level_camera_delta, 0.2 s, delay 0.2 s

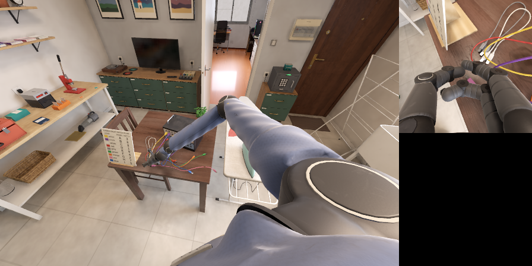R -397 927 642, -59 75 32, 62 16 77, 0, tips 0 -12 168, 15 0 172, -15 -25 119. Base. Camera 1738, 0 69 72, 100 0 0

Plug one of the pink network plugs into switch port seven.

R537514501502497514500t500499501i500498499m500500500 B500500500
